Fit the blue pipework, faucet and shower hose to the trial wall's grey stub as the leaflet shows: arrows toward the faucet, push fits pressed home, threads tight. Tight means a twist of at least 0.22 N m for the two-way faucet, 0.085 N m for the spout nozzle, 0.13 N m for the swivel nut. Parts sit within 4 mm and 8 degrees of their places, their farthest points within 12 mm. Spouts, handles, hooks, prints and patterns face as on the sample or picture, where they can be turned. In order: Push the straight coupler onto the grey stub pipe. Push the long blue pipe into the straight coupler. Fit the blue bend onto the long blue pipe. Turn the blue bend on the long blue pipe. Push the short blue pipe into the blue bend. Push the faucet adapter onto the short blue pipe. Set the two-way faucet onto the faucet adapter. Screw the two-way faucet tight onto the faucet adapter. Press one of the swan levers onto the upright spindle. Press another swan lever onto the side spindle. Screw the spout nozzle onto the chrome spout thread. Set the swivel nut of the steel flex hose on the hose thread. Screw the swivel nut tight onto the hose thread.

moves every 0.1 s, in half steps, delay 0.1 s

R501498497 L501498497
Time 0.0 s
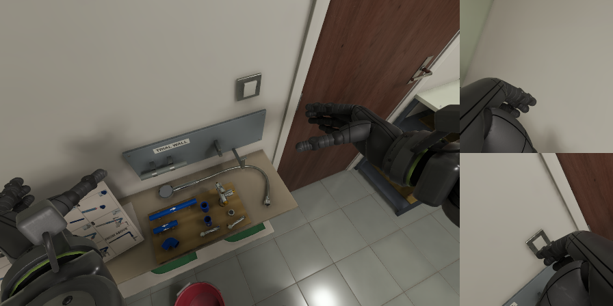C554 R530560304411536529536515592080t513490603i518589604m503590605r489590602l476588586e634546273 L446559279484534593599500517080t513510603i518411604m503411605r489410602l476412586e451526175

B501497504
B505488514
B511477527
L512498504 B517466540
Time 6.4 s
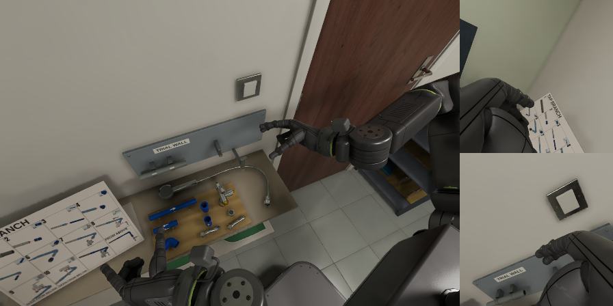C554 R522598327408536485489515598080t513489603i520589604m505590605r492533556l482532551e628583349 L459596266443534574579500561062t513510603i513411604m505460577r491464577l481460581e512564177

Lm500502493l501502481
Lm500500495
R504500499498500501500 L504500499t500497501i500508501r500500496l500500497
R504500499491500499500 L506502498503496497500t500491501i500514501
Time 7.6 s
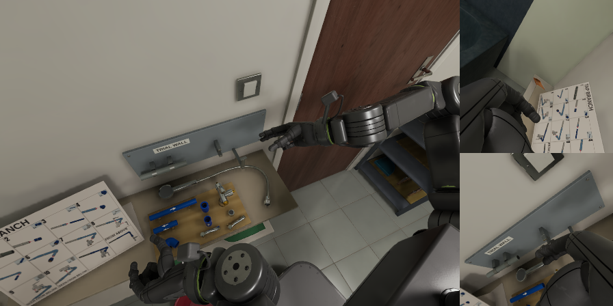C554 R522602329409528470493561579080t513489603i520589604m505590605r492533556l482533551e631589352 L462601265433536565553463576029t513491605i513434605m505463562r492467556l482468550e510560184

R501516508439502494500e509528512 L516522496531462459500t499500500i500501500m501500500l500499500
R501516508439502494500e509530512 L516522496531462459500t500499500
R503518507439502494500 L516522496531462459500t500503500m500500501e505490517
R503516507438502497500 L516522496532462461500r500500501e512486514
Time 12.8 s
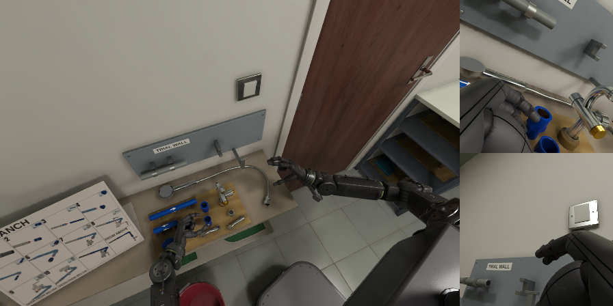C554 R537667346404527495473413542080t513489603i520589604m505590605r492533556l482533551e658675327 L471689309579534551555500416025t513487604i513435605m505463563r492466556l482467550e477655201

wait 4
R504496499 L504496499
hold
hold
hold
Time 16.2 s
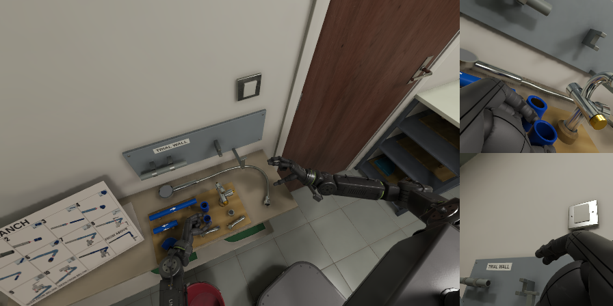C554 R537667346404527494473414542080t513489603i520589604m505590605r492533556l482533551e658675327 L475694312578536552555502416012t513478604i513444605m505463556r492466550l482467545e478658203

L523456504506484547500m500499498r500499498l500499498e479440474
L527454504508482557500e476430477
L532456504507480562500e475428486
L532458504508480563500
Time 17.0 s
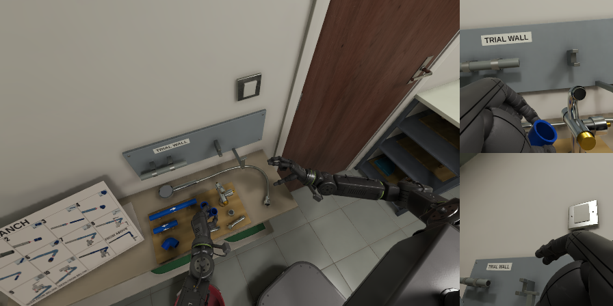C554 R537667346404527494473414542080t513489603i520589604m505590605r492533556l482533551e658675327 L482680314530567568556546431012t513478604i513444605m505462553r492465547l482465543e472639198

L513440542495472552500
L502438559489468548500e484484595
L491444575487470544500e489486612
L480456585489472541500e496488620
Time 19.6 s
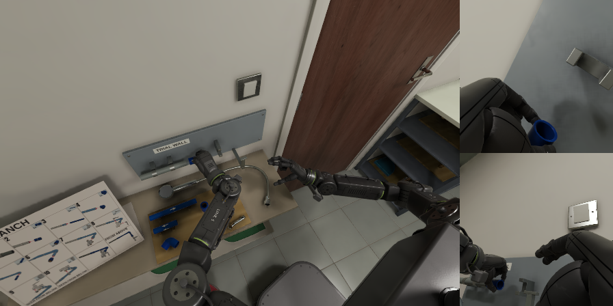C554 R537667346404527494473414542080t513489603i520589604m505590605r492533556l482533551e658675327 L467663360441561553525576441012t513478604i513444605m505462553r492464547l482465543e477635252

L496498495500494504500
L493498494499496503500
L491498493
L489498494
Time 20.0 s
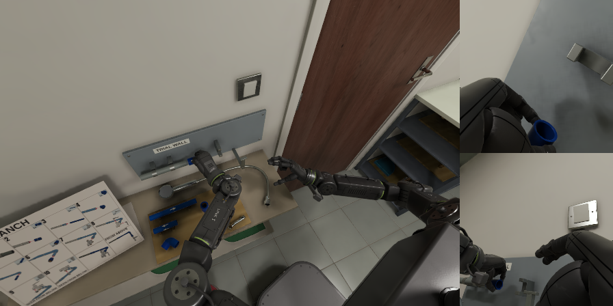C554 R537667346404527494473414542080t513489603i520589604m505590605r492533556l482533551e658675327 L466663359438560551525577441012t513478604i513444605m505462553r492464547l482465543e477635252

L489498494
L489498494
L491498493
L491498493
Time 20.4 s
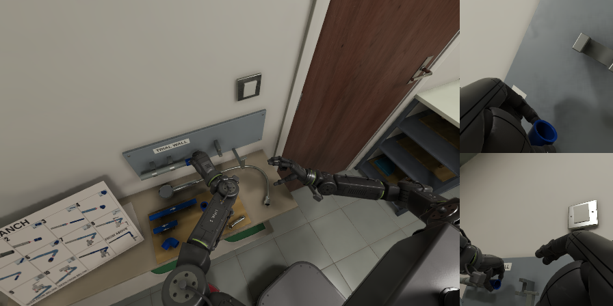C554 R537667346404527494473414542080t513489603i520589604m505590605r492533556l482533551e658675327 L464663358438560551525577441012t513478604i513444605m505462553r492464547l482465543e477635251

L491498493
L489498494
L489498494
L488498492
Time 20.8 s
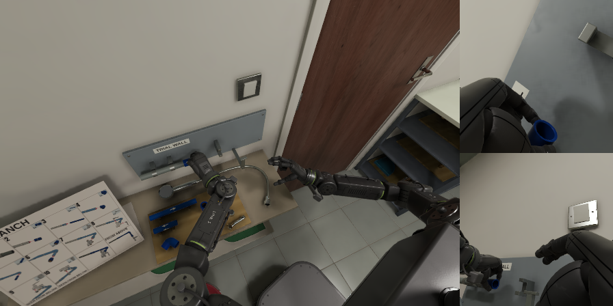C554 R537667346404527494473414542080t513489603i520589604m505590605r492533556l482533551e658675327 L462663357438560551525577441012t513478604i513444605m505462553r492464547l482465543e476635250

L490498491
L490498491
L493498494
hold
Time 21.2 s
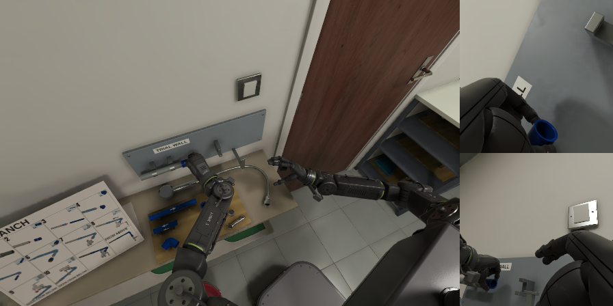C554 R537667346404527494473414542080t513489603i520589604m505590605r492533556l482533551e658675327 L461663356438560551525577441012t513478604i513444605m505462553r492464547l482465543e476635249

hold
hold
L491500495t501480493i503521492
L486500493t503468486i506531484
L480498489t504464482i507535480
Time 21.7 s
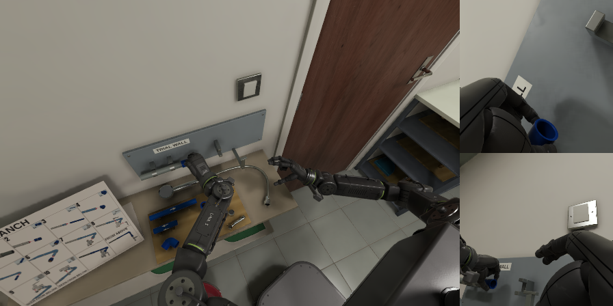C554 R537667346404527494473414542080t513489603i520589604m505590605r492533556l482533551e658675327 L460663356438560551525577441012t514478604i513445605m505462553r492464547l482465543e475635248

L475498486t503463481i507536479
L471500486e495490493
L468500485e496492495
L471500486
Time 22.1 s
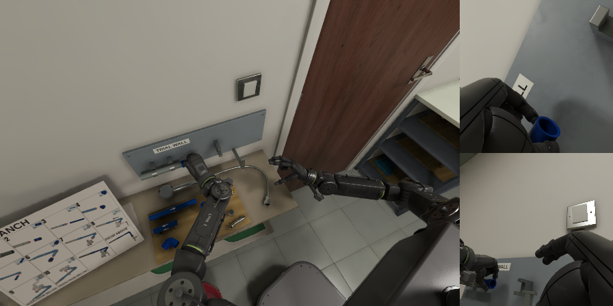C554 R538667346404527495473414542080t513489603i520589604m505590605r492533556l482533551e658675327 L459663356439560552524576440011t517477604i514445605m505462553r492464547l482465543e475634247

hold
hold
hold
L494502496t499471488i504529487
L507502501t499489497i501511497
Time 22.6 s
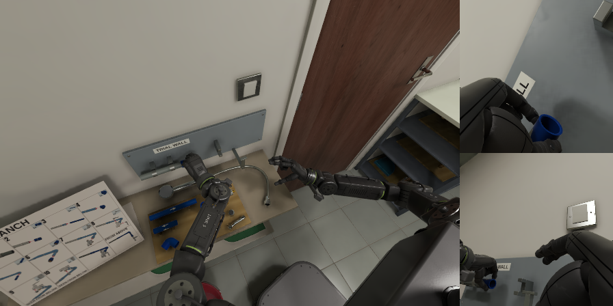C554 R538667346404527494473414542080t513489603i520589604m505590605r492533556l482533551e658675327 L459663356439560552524576440011t520477604i514445605m505462553r492464547l482465543e474634247

L510502503t500501500i500499500
hold
Lt500502500i500499500
Lt500502500i500499500
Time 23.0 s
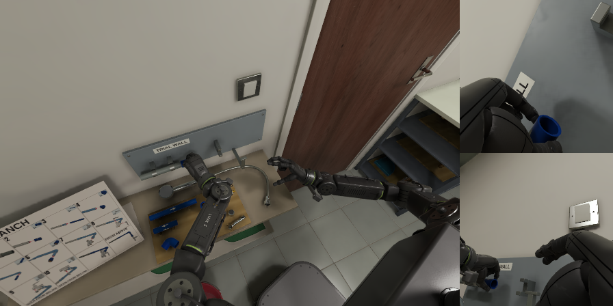C554 R536667346404527494473414542080t513489603i520589604m505590605r492533556l482533551e658675327 L459663356438560551525577441014t520479604i514442605m505462553r492464547l482465543e475634248

Lt499507500i500495500m500500501r500500501l500501501
Lt496506500i499493500m500501505r500502503l500500502
Lt495504500i499495500m500502506r500501505l500501503
L502498499t495501500i499499500m500501506r500501503l501502505
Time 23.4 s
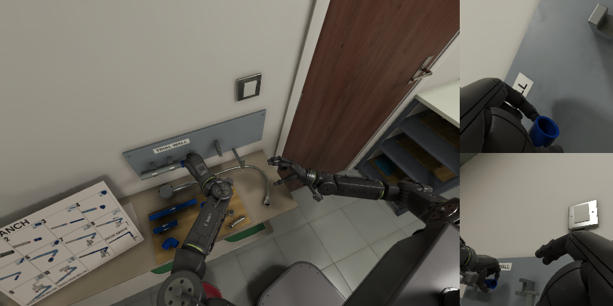C554 R537667346404527494473414542080t513489603i520589604m505590605r492533556l482533551e658675327 L459663356438560551525577441021t518484604i514438605m505462554r492465548l481465544e475634248

L504496500m500500505r500500502
Lr500500502l500500502
Lt499500500l500500502
Lm500500501r500500502
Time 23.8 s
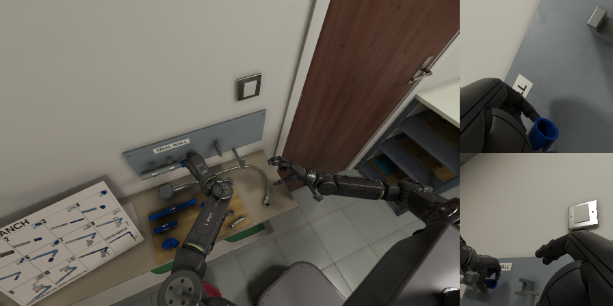C554 R537667346404527494473414542080t513489603i520589604m505590605r492533556l482533551e658675327 L460663356438560551525577441022t514485604i513436605m505463561r492466552l482467548e475634249

hold
Lr500500502
L501498497
L504496494
L507490491
L513484484
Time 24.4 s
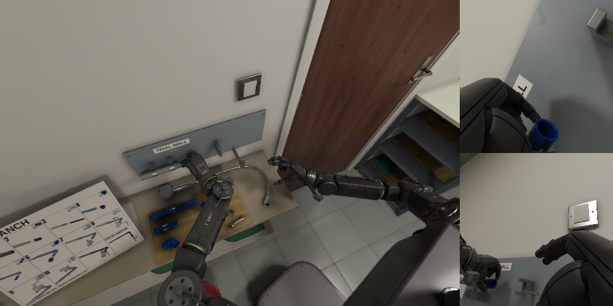C554 R537667346404527494473414542080t513489603i520589604m505590605r492533556l482533551e658675327 L460663356438560551525577441022t513485604i513437605m505464562r492466555l482467550e475634248

L509482473495500498500t500497500i500503500
L497482460488500492500t500489498i501511498m500500498r500500499l500500499
L480488445479502485500t500496500i500505500m499500500r499500500l501500500e476460451
Re497496503 L459500430470504480500t499502501i499497501m500500501
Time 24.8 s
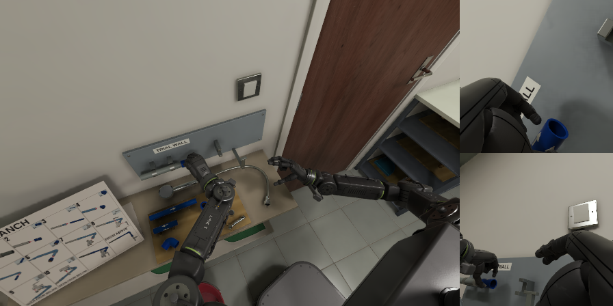C554 R537667346404527494473414542080t513489603i520589604m505590605r492533556l482533551e658675327 L461661352439562549526574439017t513482604i513440605m505464562r492466555l482467550e474632245

L447518422465504477500i499494501m500500501r500500501l500500501
L443534422462504476500
L446554429462504476500t500502500
L451570438465504477500i500499500
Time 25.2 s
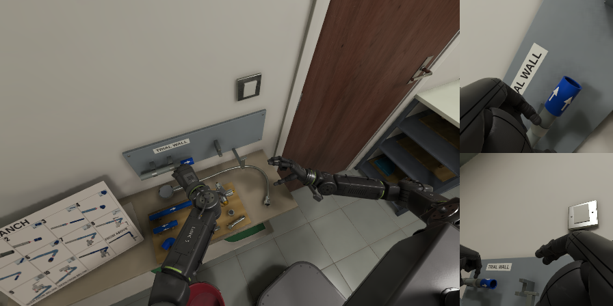C554 R537667346404527494473413542080t513489603i520589604m505590605r492533556l482533551e658674327 L453664339449578537533557425019t512483605i513438606m505464562r492466556l482467550e469625233

L455582447468502478500
L456588451468502480500
L461588455469502482500e500500506
L465580460473502485500e502496510
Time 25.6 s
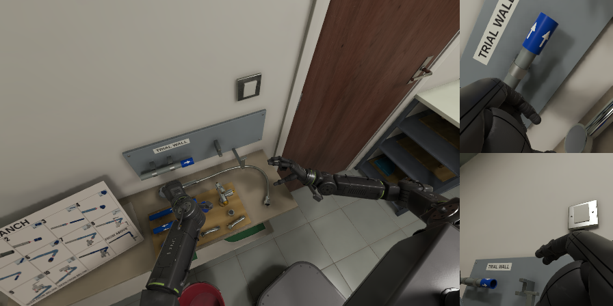C554 R537667346404527494473414542080t513489603i520589604m505590605r492533556l482533551e658674327 L445678329461590520538535415021t512484605i513437606m505464562r492466556l482467550e468624228

L472564468478502487500
L480546478486500491500
L490526485491500495500
L497512493
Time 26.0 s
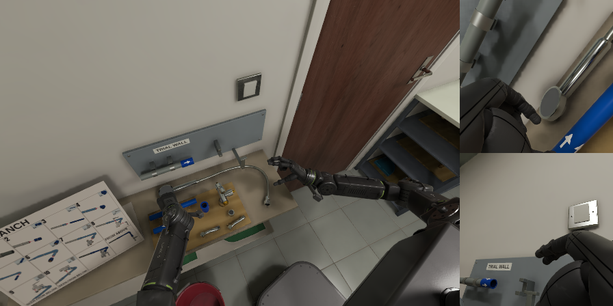C554 R537667346404527494473414542080t513489603i520589604m505590605r492533556l482533551e658674327 L440691323469595507539520410021t512484605i513437606m505464562r492466556l482467550e468624229

hold
hold
hold
L499502498
L497508499
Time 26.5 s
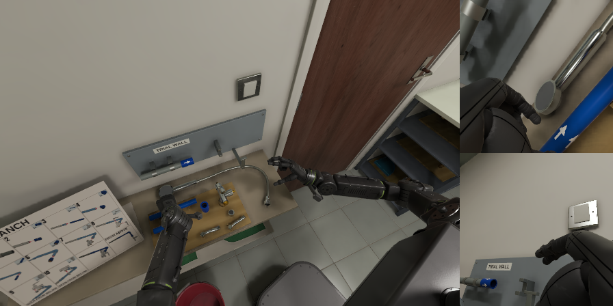C554 R537667346404527494473414542080t513489603i520589604m505590605r492533556l482533551e658674327 L439693322469595505539518410021t512484605i513437606m505464562r492466556l482467550e469624229

L494518500
L493526503
L494530502498500501500
L496528501t500497500i500503500
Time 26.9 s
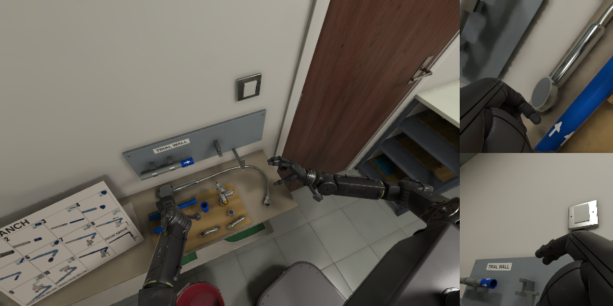C554 R537667346404527494473414542080t513489603i520589604m505590605r492533556l482533551e658674327 L438696322470595505539518410021t512484605i513437606m505464562r492466556l482467550e469626231

L498522501t500494500i500506500
L498514501
Lt500495500i500506500
Lt500496500i500506500
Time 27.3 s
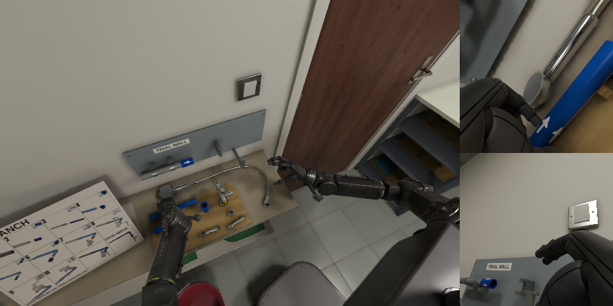C554 R537667346404527494473414542080t513489603i520589604m505590605r492533556l482533551e658674327 L437700323469595504539517410013t512479605i513443606m505464562r492466556l482467550e469629232

Lt500496500i500506500
Lt500496500i500507500
Lt501494499i501507498r500500499l500500499
Lt501487496i502513495m500500498r500500497l500500498
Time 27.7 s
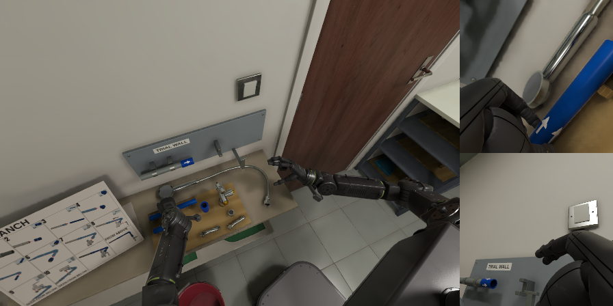C554 R537667346404527494473414542080t513489603i520589604m505590605r492533556l482533551e658674327 L437700323469595504539517410009t512477605i513447606m505464562r492466556l482467550e469629233

Lt502481493i503517492m500500497l501500498
Li503516493l501500498
L501498497t502481493i503518493m500500497r500500498l501500498
Lr500500498
